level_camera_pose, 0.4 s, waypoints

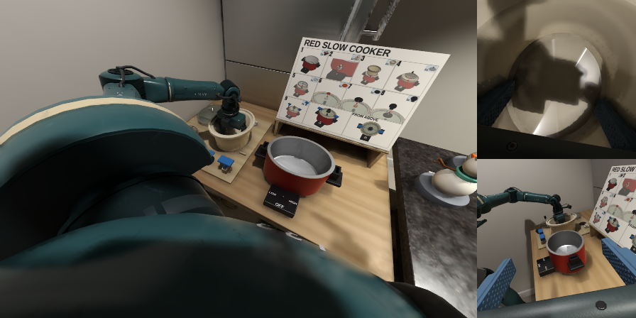R 485 162 108, -75 18 64, 65 0 76, 110. L -25 467 552, 4 100 5, 83 0 -56, 103. Base. Head 50 49. Camera 503, 0 75 66, 100 0 0
R621541277425518564565500576110 L494617388504600505583500444103 B500500500 E500500

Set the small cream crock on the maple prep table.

L496597386504600505583500444110
